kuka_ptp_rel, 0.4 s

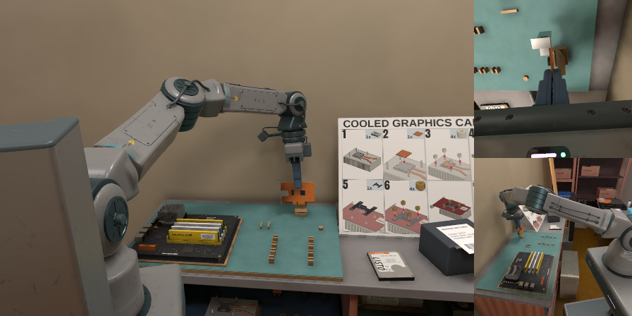R joints 19 73 -60 54 48 80 46, 536 -461 109, -17 -4 -98, 93 -32 -15, 0. Torso joints 544. Base. Camera -496 -167 547, 94 -11 -31, -14 -99 -6

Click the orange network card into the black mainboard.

PTP_REL {A1 -14.35, A2 -8.45, A3 -3.03, A4 23.87, A5 0.96, A6 -7.68, A7 -5.24}
GRIP(0.0)
